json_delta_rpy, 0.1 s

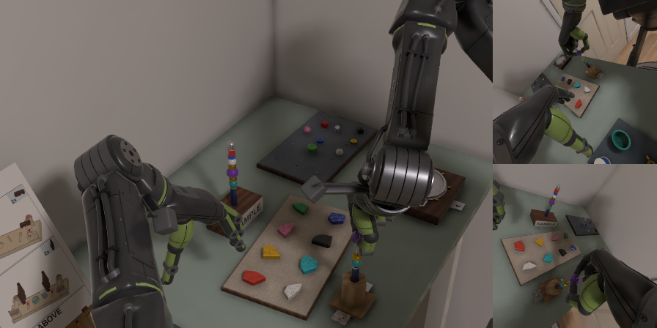R 320 -98 125, -1 0 -100, 57 -82 -1, 7, tips 18 31 107, 18 61 108, 6 45 65, -10 41 58, -22 41 53. L 495 55 137, -2 0 -100, 42 91 -1, 96, tips 15 12 123, 21 -106 124, 4 -106 125, -13 -107 122, -28 -104 102. Base. Camera 65 609 789, 44 -69 -57, -86 -52 -3

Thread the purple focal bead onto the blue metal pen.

{"right": {"position": {"x": 0.0, "y": 0.5, "z": -5.1}, "grip": 0.00}}
